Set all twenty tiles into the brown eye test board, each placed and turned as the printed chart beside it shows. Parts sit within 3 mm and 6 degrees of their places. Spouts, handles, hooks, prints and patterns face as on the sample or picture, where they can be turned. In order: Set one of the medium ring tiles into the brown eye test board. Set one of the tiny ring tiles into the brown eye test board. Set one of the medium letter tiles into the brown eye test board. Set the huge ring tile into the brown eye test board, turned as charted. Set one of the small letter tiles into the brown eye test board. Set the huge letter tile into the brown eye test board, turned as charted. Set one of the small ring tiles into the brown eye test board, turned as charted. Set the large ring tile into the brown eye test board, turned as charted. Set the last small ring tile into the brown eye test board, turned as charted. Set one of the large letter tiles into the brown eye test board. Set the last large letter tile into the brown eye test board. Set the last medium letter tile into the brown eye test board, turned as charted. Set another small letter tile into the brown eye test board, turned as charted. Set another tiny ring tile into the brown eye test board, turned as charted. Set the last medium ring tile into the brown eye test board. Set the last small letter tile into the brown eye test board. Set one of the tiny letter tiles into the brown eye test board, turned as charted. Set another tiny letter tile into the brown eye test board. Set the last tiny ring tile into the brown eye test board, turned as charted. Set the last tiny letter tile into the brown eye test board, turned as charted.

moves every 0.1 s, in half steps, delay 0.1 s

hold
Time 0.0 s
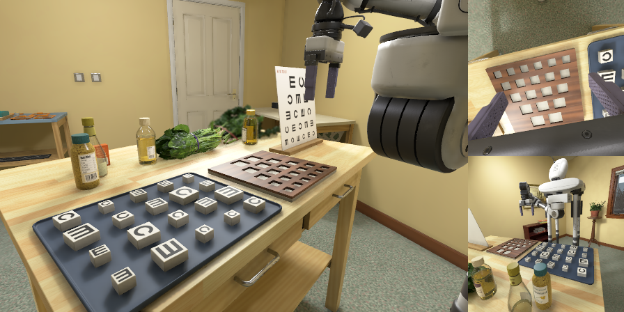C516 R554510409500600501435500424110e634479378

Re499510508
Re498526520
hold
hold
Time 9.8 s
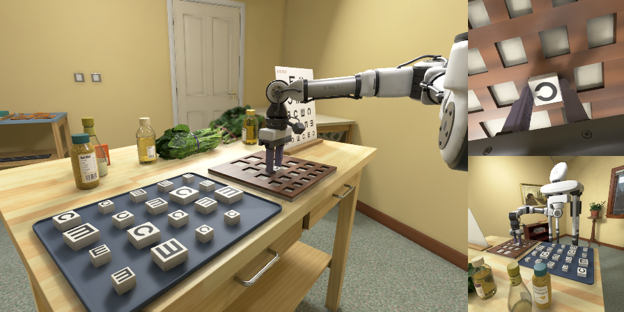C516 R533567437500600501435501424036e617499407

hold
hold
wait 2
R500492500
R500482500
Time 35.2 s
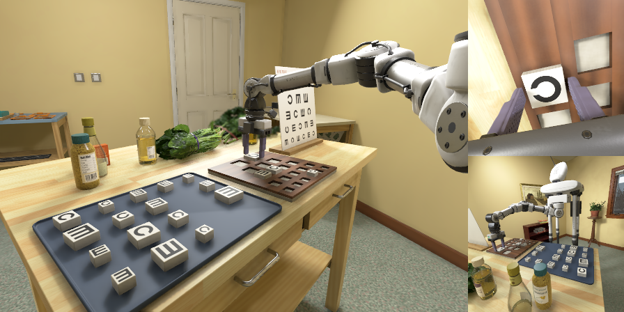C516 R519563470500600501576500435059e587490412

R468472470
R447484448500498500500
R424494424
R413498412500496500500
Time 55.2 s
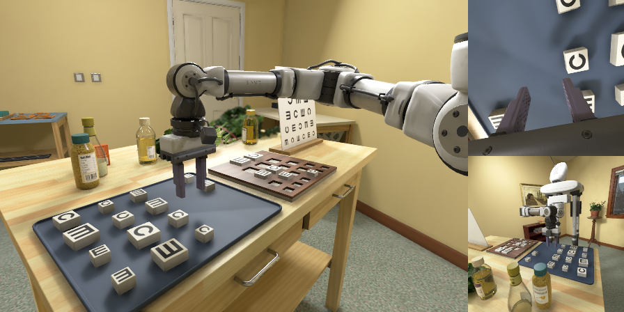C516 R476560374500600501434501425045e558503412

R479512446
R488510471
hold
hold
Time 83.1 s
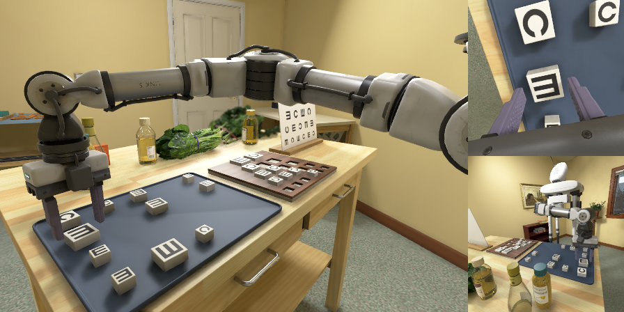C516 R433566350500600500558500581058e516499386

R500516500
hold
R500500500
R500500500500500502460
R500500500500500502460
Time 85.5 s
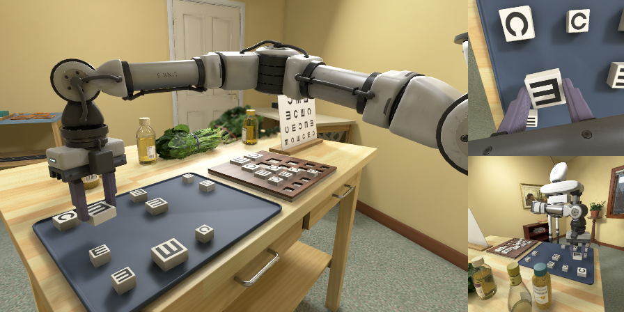C516 R443559361499600501545500589043e529495397

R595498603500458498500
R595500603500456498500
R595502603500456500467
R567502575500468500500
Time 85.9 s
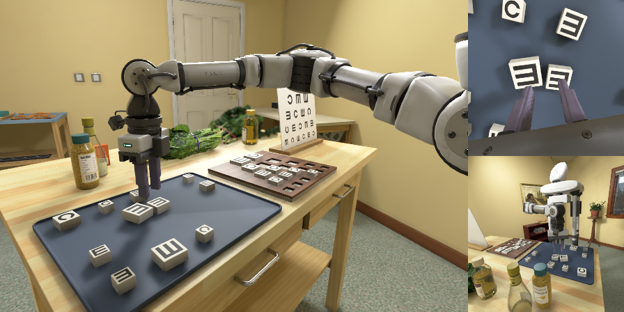C516 R462559381499600501517500599033e551495408

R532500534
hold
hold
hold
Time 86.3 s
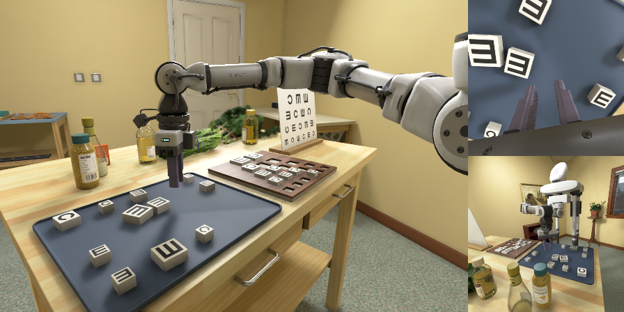C516 R468559388499600501507500600010e556495410

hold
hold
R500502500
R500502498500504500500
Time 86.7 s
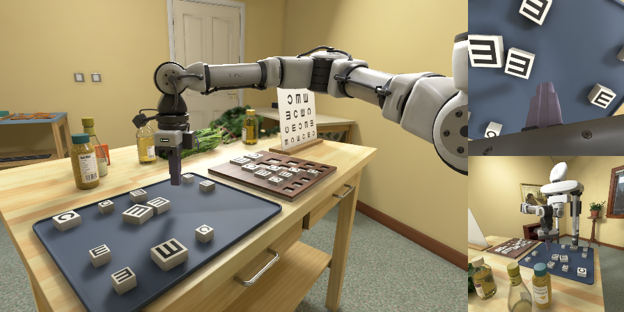C516 R468559389499600501507499600000e556495410

R498502496500510500540
R491502491500526500540
R486502486500544500540
R479500478500562500540
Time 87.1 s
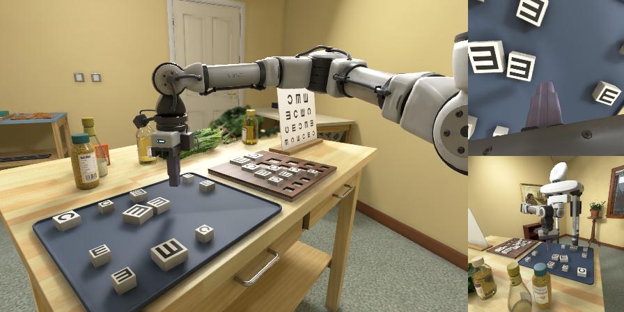C516 R467559387500600501524500597010e554495409

R477500475500574500540
R475500473500578500533
R475500475500580500500
R475498473500582500500
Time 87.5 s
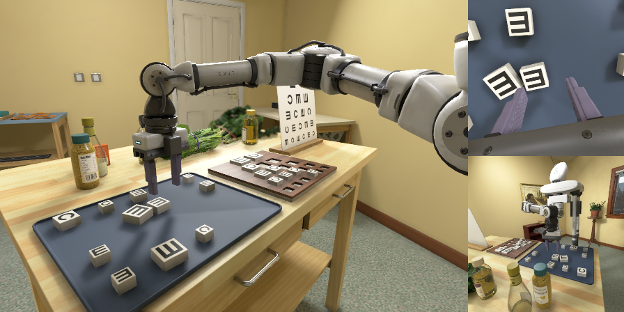C516 R462559382500600501569500572058e548492406

R475500473500582500500
R475500473500582500500
R475500473500582500500
R475502473500582500500
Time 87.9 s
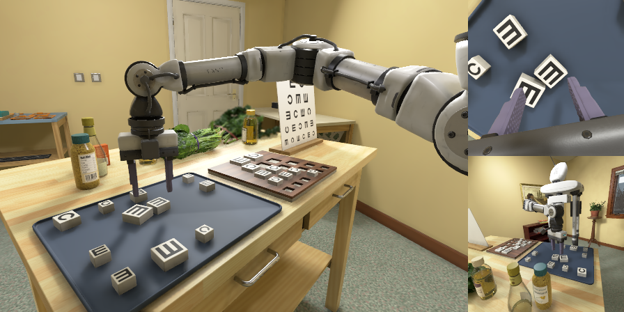C516 R457559376500600501597500524058e542489403

R475508475500580500500
R477510477500570500500e474500485
R482512482500556500500
R488510487500538500500
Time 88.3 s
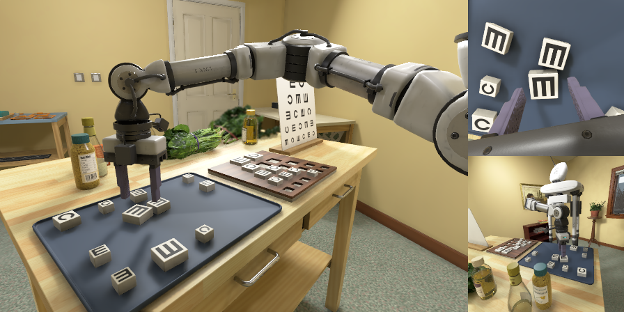C516 R452561372500600501597500476058e537489400

R495508493500520500500
R498504496500508500500
hold
hold
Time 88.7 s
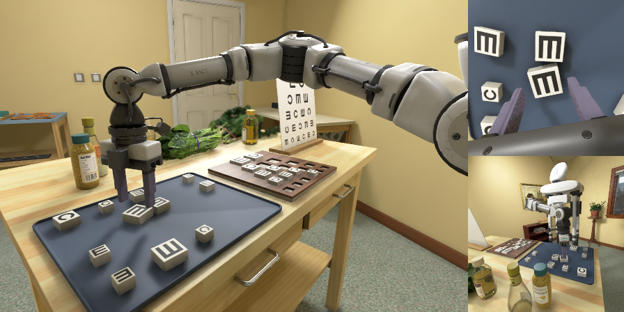C516 R451562371500600500594500466058e535489399

hold
R500514502
R500528502
R500534500
R500528498
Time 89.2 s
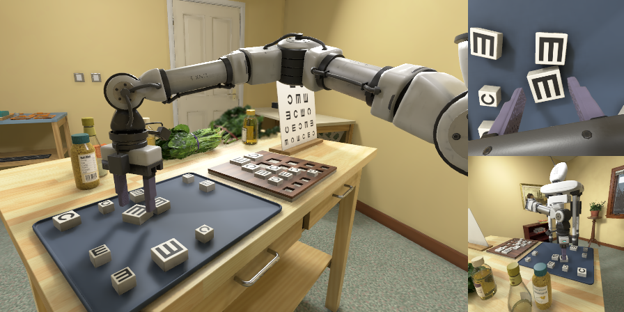C516 R451566371500600501594500467058e535491399

R500516498500500502500
hold
hold
R500500502500500500460
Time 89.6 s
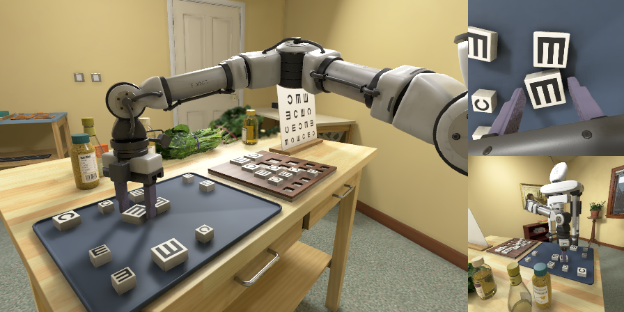C516 R451568371499600501594501467058e535492400

R500500500500500500460
R500500500500500500460
R500500500500500500460
R500500500500500500490
R500500500500500500490
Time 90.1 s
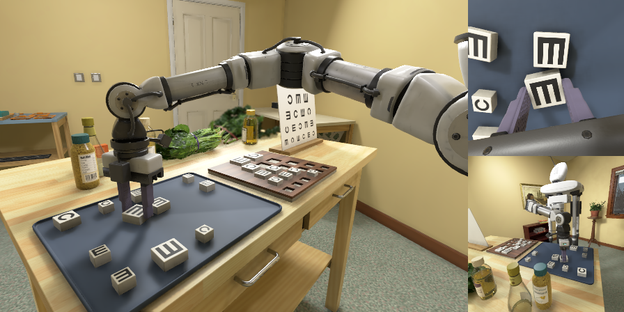C516 R451568371499600501594501467043e535492400

R500500500500500500490
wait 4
R500490500
R500480500
R500466500
R502460502
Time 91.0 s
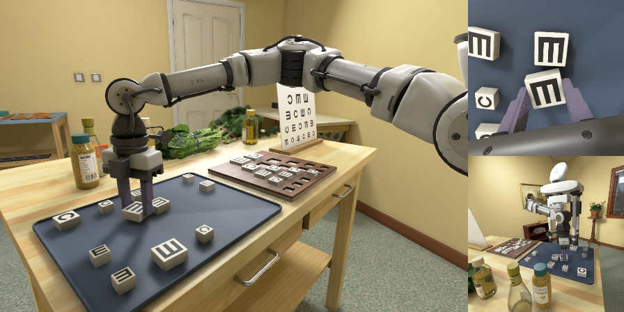C516 R451565371499600501594501467043e536490399

R509460509500496500500
R521470522500490500500
R542484545500480500500
R563494569500472498500
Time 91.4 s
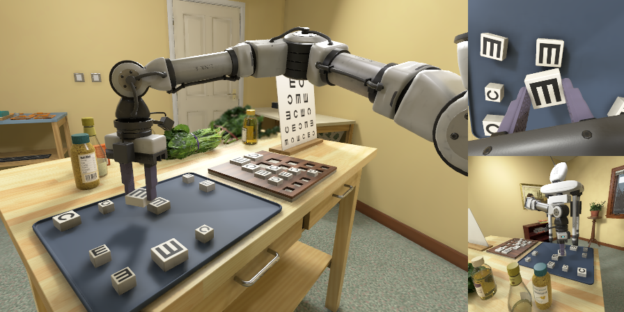C516 R455559375499600501596501473043e541487401

R581500591500464498500
R591500600500458500500
R595500605500456500500
R597500605500454500500
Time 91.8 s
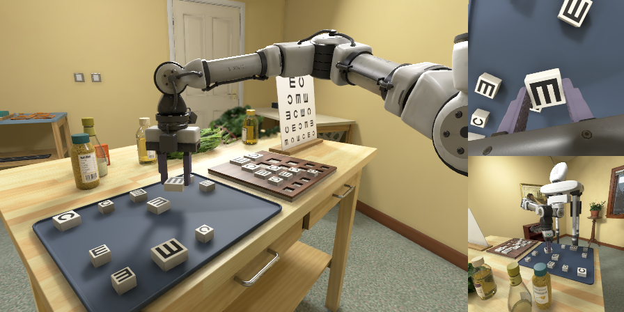C516 R473559394499600501600501500043e561487409

R597500605500454498500
R595500603500456500500
R595500605500456500500
R595500605502456500500
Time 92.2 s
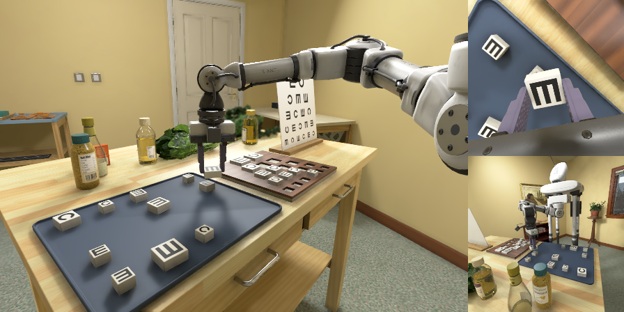C516 R492559415499600500595501531043e582489412

R595500607502454498500e585522500
R595500605500454500500
R595504605500456500500
R593506602500458500500
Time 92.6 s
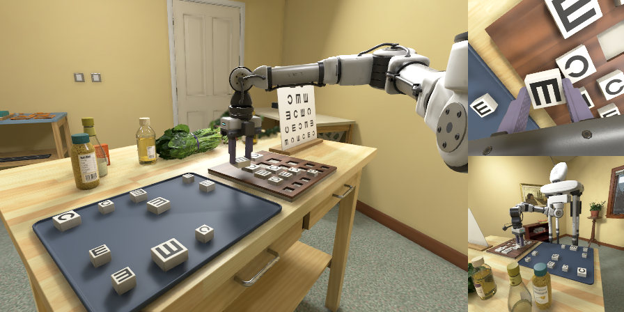C516 R511559437499600500581500558043e598494412

R581508589502462498500
R567510573502468500500
R542510547502478500500
R523506527500488500500
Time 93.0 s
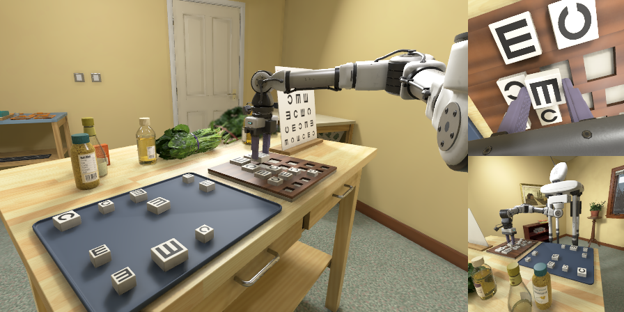C516 R525561452500600501567500574043e606497411

hold
R502502502
hold
R500500500
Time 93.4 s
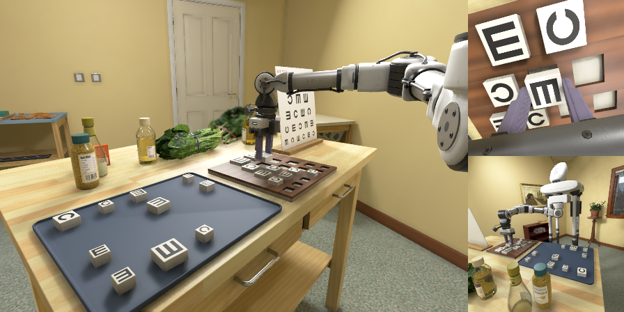C516 R526561453500600501565500576043e606497411

hold
hold
hold
R498500498
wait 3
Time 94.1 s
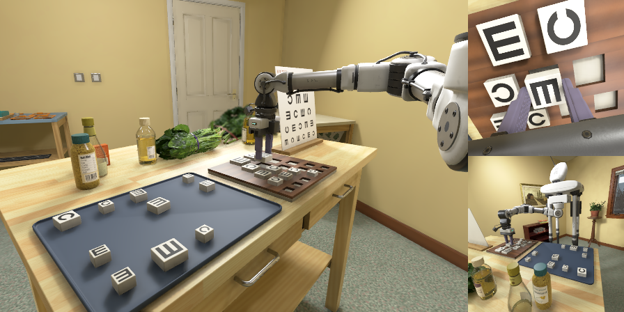C516 R526561453500600501565500576043e606497411

R500508500
R500518498
R500524498
R500522500
R500518502
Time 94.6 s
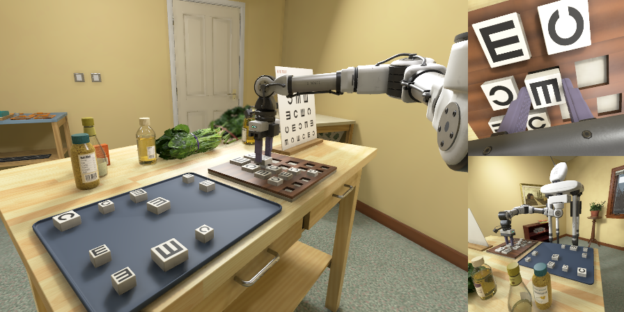C516 R526565453500600501565500576043e606499411

R500514500
hold
R500504500
hold
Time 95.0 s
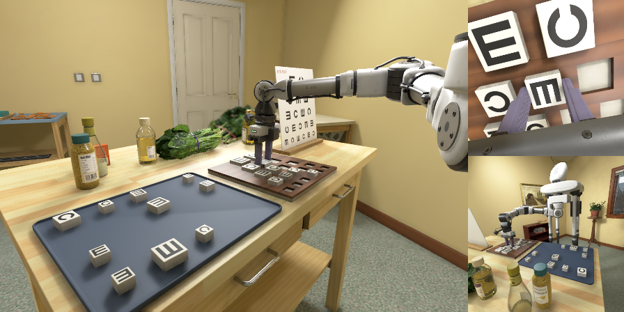C516 R526567453500600501565500576043e606500411

R500500500
hold
R500500500500500500510
R500500500500500500508
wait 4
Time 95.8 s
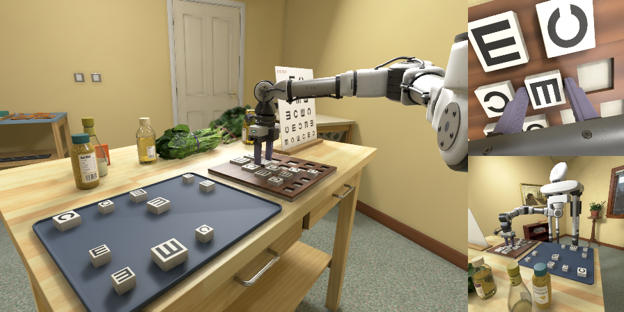C516 R526567453500600501565500576051e606500411

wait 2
R500490500
R500478498
R497466494
R494462485500500500507
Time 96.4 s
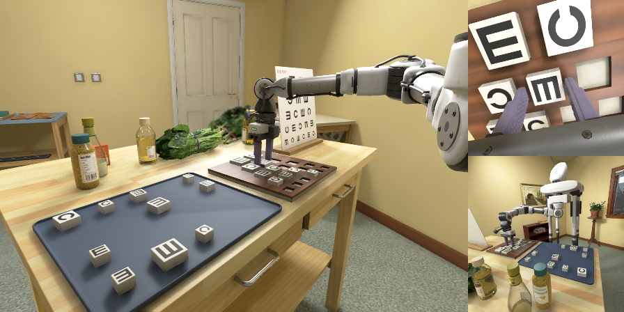C516 R526563452500600501565500576051e606498411

R483470462
R472484435500502500500
R459494410
R451498393500502500500
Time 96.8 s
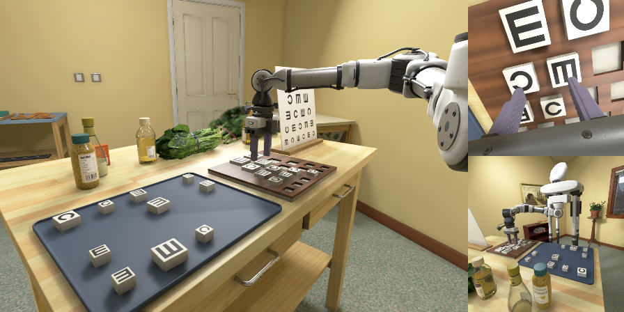C516 R521559441500600501566499575058e606494410

R448500383500502500500
R448500381
R448500381498502500500
R447500379498502500500
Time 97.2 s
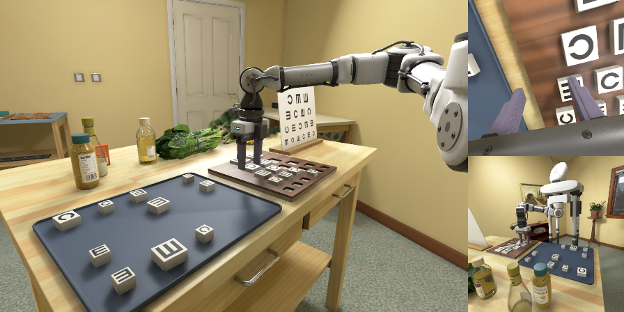C516 R510559417500600501567499574058e600491411

R449500379498504500500
R448500381e436494508
R448500381
R448500381500502500500
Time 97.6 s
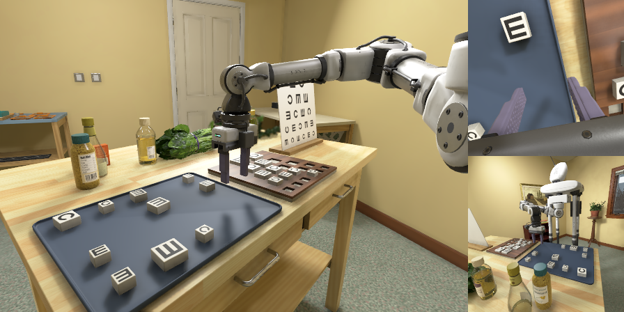C516 R499559393499600501568500573058e587489412

R448500381
R448500383500504500500
R448500383
R446500382498502500500
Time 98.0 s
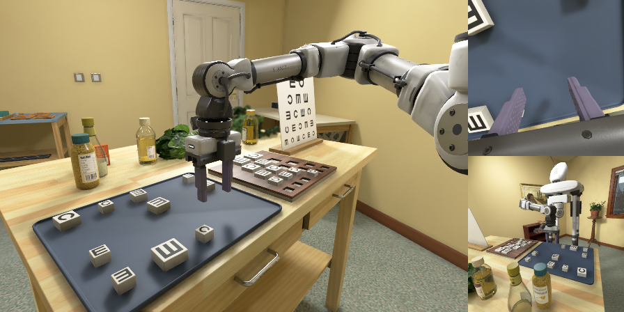C516 R489559370499600501570499572058e568486410

R448502381498502500500
R450506385
R456510401500502500500
R462512418
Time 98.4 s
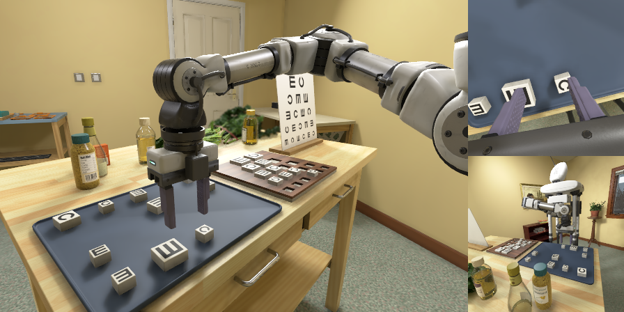C516 R479560347500600501571500571058e547485403

R475510447e449512480
R486508471
hold
hold
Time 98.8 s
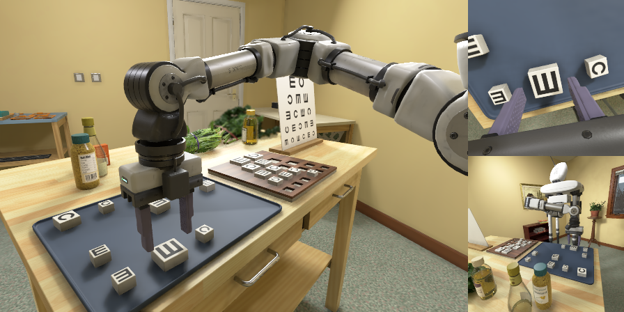C516 R475562339500600501571500571058e539486400

R500500500
hold
R500500500500502500500
hold
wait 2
